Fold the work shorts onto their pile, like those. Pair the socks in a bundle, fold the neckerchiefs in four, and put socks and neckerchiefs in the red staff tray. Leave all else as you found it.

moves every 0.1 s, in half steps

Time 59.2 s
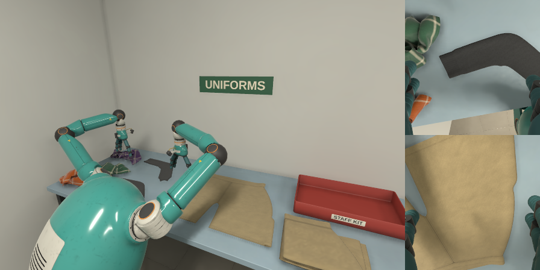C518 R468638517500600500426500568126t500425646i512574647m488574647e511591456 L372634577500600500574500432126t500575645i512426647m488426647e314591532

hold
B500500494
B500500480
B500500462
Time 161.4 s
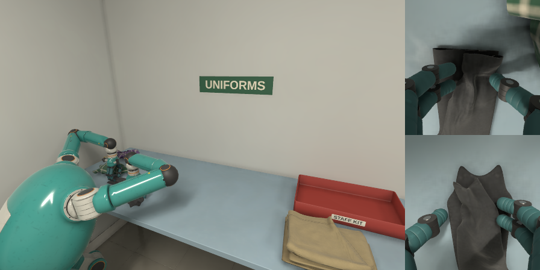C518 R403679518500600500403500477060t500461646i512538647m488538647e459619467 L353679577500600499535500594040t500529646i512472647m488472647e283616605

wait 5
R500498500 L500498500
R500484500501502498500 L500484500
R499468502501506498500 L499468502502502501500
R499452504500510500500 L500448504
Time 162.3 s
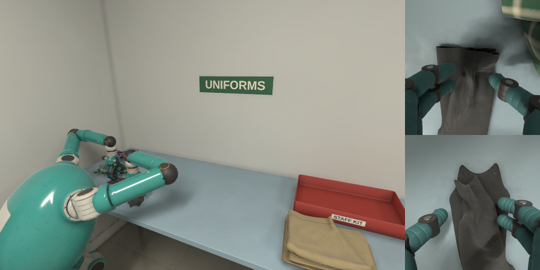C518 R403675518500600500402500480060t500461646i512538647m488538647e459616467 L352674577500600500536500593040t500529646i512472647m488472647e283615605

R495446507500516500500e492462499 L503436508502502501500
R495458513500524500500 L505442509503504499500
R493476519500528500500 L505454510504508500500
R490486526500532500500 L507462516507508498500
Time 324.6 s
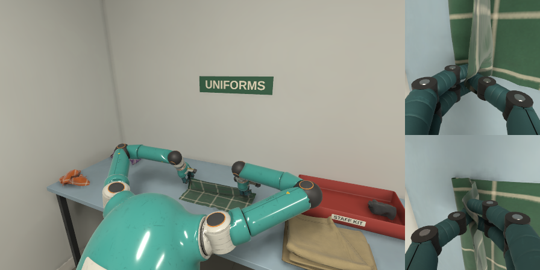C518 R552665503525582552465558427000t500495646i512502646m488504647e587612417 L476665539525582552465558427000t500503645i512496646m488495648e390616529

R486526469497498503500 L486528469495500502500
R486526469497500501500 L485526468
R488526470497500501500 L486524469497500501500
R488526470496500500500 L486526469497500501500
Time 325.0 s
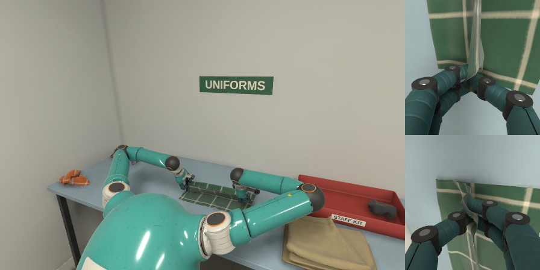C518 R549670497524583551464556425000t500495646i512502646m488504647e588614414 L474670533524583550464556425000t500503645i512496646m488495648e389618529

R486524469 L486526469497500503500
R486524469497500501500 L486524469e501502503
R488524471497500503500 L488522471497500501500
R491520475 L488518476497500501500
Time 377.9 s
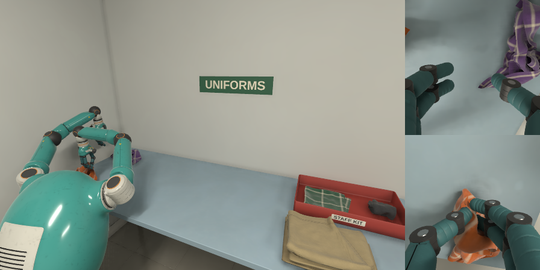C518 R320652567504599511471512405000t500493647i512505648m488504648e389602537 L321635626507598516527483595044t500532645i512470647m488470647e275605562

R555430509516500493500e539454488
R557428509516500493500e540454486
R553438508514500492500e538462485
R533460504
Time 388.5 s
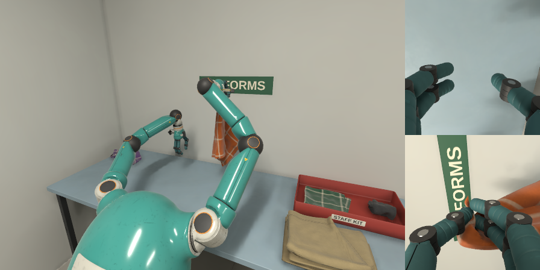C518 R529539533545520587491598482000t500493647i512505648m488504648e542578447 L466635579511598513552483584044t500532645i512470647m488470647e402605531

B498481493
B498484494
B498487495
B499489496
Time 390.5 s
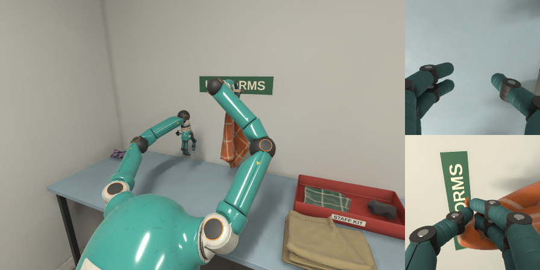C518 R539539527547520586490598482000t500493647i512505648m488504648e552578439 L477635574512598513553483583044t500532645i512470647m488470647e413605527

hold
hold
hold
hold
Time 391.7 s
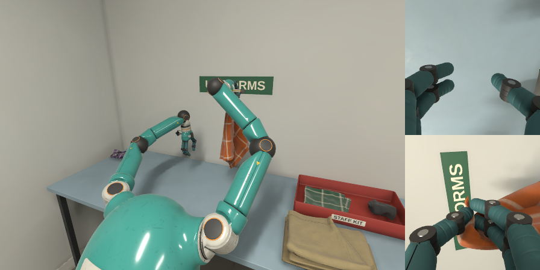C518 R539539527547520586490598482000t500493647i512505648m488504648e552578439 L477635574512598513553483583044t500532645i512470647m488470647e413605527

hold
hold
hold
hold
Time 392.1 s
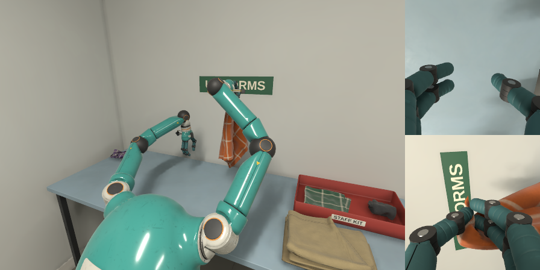C518 R539539527547520586490598482000t500493647i512505648m488504648e552578439 L477635574512598513553483583044t500532645i512470647m488470647e413605527

hold
hold
hold
hold
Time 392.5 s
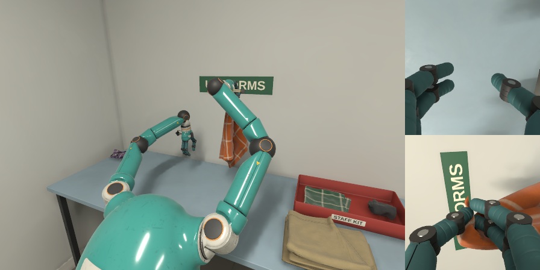C518 R539539527547520586490598482000t500493647i512505648m488504648e552578439 L477635574512598513553483583044t500532645i512470647m488470647e413605527

hold
hold
hold
hold
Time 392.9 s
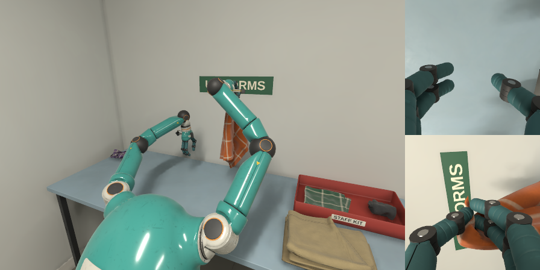C518 R539539527547520586490598482000t500493647i512505648m488504648e552578439 L477635574512598513553483583044t500532645i512470647m488470647e413605527

hold
hold
hold
hold
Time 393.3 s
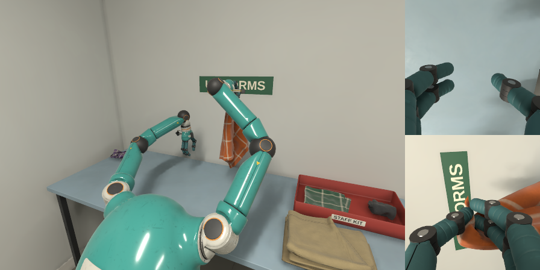C518 R539539527547520586490598482000t500493647i512505648m488504648e552578439 L477635574512598513553483583044t500532645i512470647m488470647e413605527

hold
hold
hold
hold
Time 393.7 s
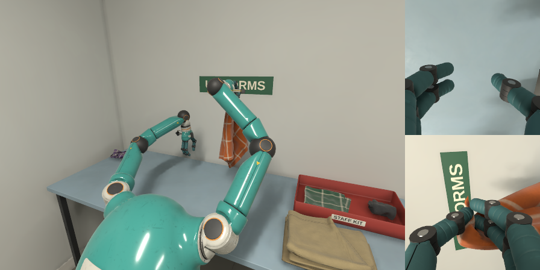C518 R539539527547520586490598482000t500493647i512505648m488504648e552578439 L477635574512598513553483583044t500532645i512470647m488470647e413605527

hold
hold
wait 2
L500496496504504500500t500503500i500497500m500497500
L501494492512510498500
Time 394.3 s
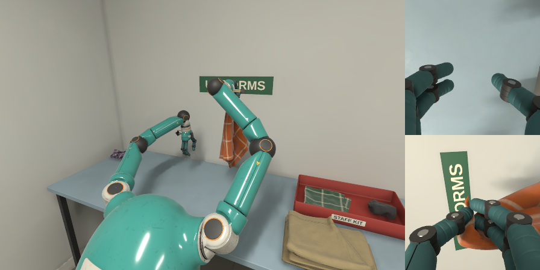C518 R539539527547520586490598482000t500493647i512505648m488504648e552578439 L477634574512598515555481581047t500533645i512469647m488469647e412605527

L501490487519516497500t500502500
L498488482522522498500i500499500
L499486480525524497500
L501486481525522497500
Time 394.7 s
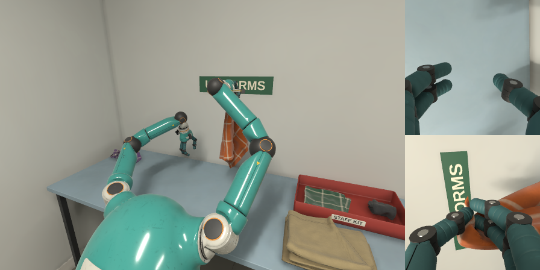C518 R539539527547520586490598482000t500493647i512505648m488504648e552578439 L477631570518594530566466567049t500534645i512467647m488467647e404605527

L500486483525522497500
L501486481523524496500
L500486483523524496500
L500486483525522497500
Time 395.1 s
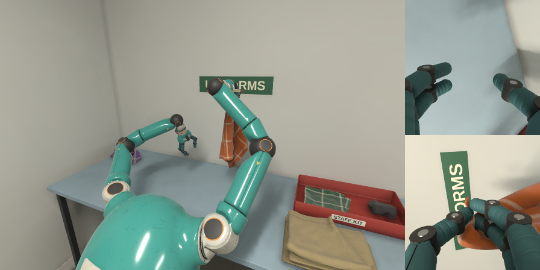C518 R539539527547520586490598482000t500493647i512505648m488504648e552578439 L477628567526587543575454547049t500534645i512467647m488467647e395605526

L500486483525522497500
L500486483525524497500
L498488482525524497500
L498488482523522496500
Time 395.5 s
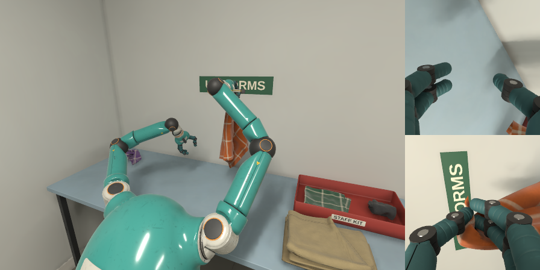C518 R539539527547520586490598482000t500493647i512505648m488504648e552578439 L477625564535578552580446526049t500534645i512467647m488467647e388606524

L500486483523522496500
L500486483525522497500
L500488483525524497500
L500486485523524496500
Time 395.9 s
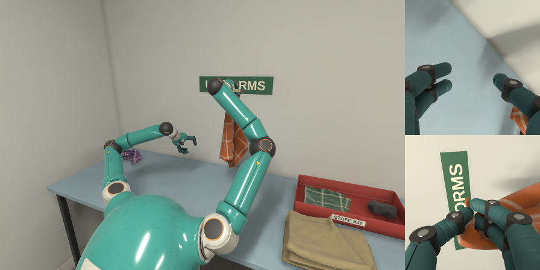C518 R539539527547520586490598482000t500493647i512505648m488504648e552578439 L478622560548565559581441499049t500534645i512467647m488467647e380607522

L500486485523522496500
L500488485525522497500
L500488485525524497500
L500486485525524497500
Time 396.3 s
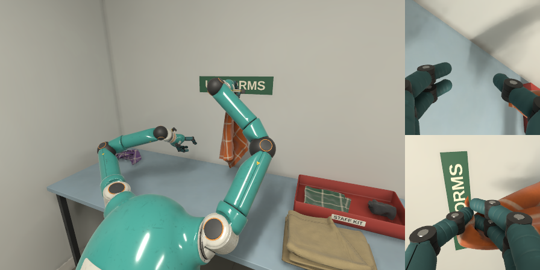C518 R539539527547520586490598482000t500493647i512505648m488504648e552578439 L478619557558554560578442477049t500534645i512467647m488467647e373609519

L500486485526524495500
L500488485526522495500
L500488485525522497500
L500486483523524496500
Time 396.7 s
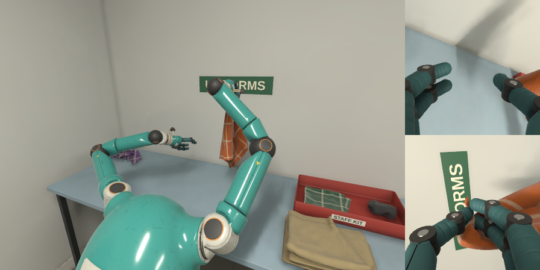C518 R539539527547520586490598482000t500493647i512505648m488504648e552578439 L478616554570541559571446454049t500534645i512467647m488467647e365611516

L500486485523524496500
L499486487525522497500
L500486485525522497500
L501486486525524497500
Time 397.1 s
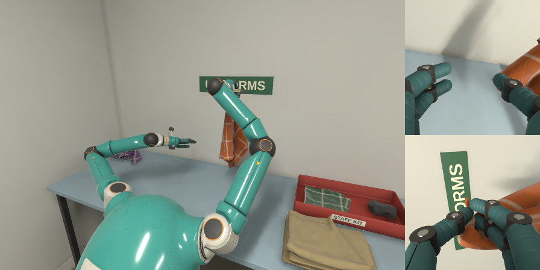C518 R539539527547520586490598482000t500493647i512505648m488504648e552578439 L479612550581528551558457431049t500534645i512467647m488467647e359612512

L501488486525524497500
L501488487524524494500
L501488486523524496500
L501486486525522497500
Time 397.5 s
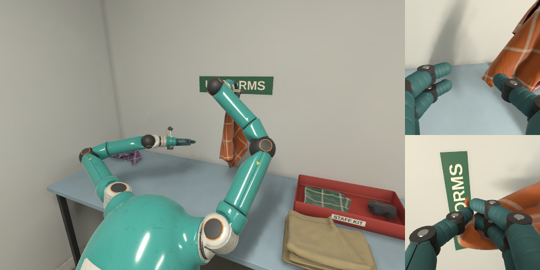C518 R539539527547520586490598482000t500493647i512505648m488504648e552578439 L479609547589518541545468417049t500534645i512467647m488467647e355612508

L501486487525522497500
L499486487525524497500
L501488487523522496500
L500488489519518497500
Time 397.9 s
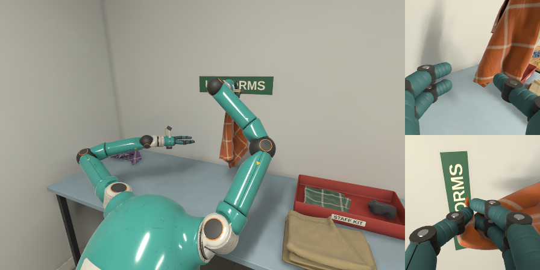C518 R539539527547520586490598482000t500493647i512505648m488504648e552578439 L479606543596509527528485405049t500534645i512467647m488467647e353612506

L501490492518516498500
L501490492519516497500
L502490490519516497500
L501492492513512499500
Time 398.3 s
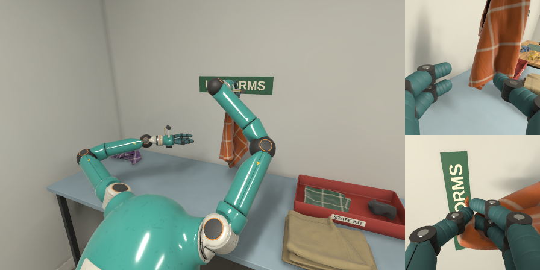C518 R539539527547520586490598482000t500493647i512505648m488504648e552578439 L479603541598504517517497402049t500534645i512467647m488467647e353613506

L500494494511510500500
hold
L501498498503502499500
hold
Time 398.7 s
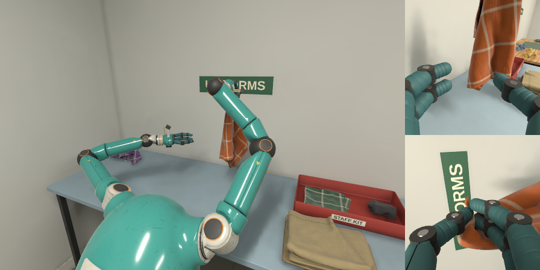C518 R539539527547520586490598482000t500493647i512505648m488504648e552578439 L479603540599503514514500401049t500534645i512467647m488467647e353614507

hold
L518496503499504502500t500496500i500504500m500504500
L536490508499508504500t500495500i500505500m500505500
L558482512500514504500t500495500i500505500m500505500
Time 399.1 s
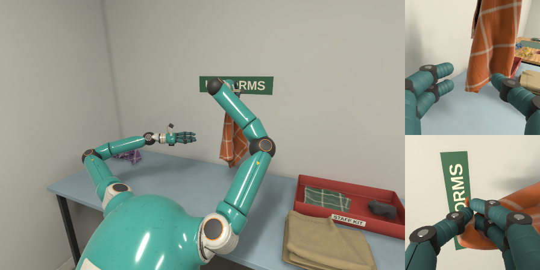C518 R539539526547520586490598482000t500493647i512505648m488504648e552578439 L485601541599505510510500400043t500530645i512470647m488470647e356615510

L573478516500518506500t500495500i500505500m500505500
L580476516499518508500t500498500i500502500m500502500
L578476516501518509500t500493499i500505499m500505499
L571476515502516507500t500498500i500502500m500502500
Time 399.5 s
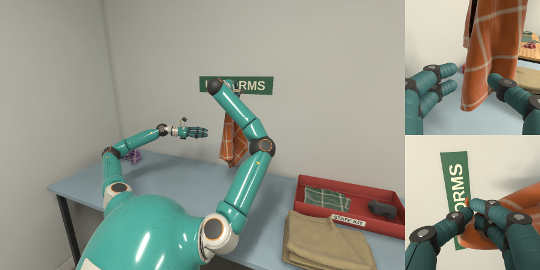C518 R539539527547520586490598482000t500493647i512505648m488504648e552578439 L502596545599511495495500400033t500525645i512475646m488475646e376617523

L561480513500514504500t500493498i500506499m500506499
L546484509499510502500t500502500i500500501m500500501
L532490506499506502500i500499500
L516494504
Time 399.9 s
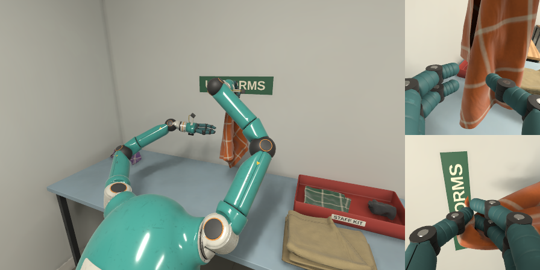C518 R539539527547520586490598482000t500493647i512505648m488504648e552578439 L511594546598514488488500401032t500525645i512476647m488476647e390617528

Lm500499500
L500500500500500500500
hold
L500500500
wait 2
L507498503
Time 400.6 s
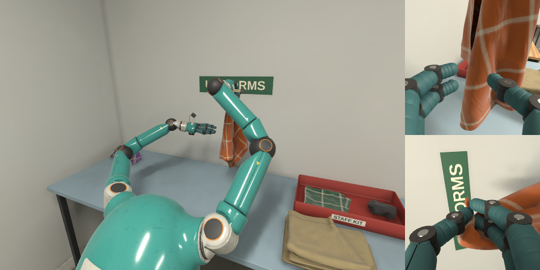C518 R539539527547520586490598482000t500493647i512505648m488504648e552578439 L511593546598514488488500401034t500526645i512475646m488475647e391617528

L517496505
L528494505
L535492503
L540494503
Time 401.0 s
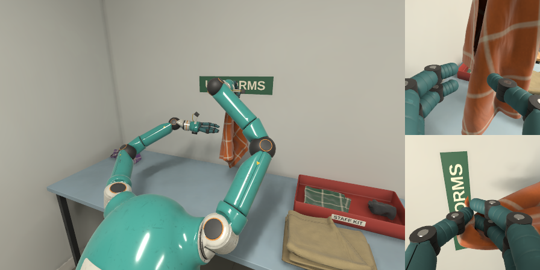C518 R539539527547520586490598482000t500493647i512505648m488504648e552578439 L517592547598514488488500401034t500526645i512475646m488475647e397616529

L542496502
L542498502
L539498500
L534498501
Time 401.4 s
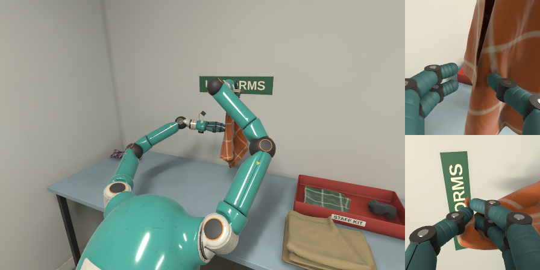C518 R539539527547520586490598482000t500493647i512505648m488504648e552578439 L526592547598514488488500401034t500526645i512475646m488475647e405616530

L531500504
L525500503
L516500502
L507500503
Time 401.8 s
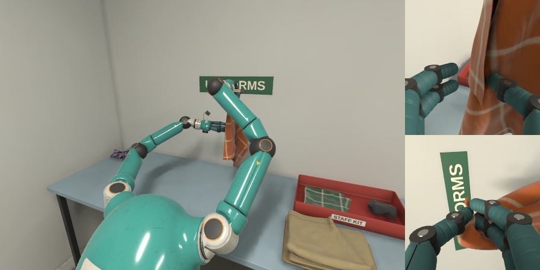C518 R539539527547520586490598482000t500493647i512505648m488504648e552578439 L531591548598514488488500401034t500526645i512475646m488475647e411615530

hold
L500500500500502500500
hold
hold
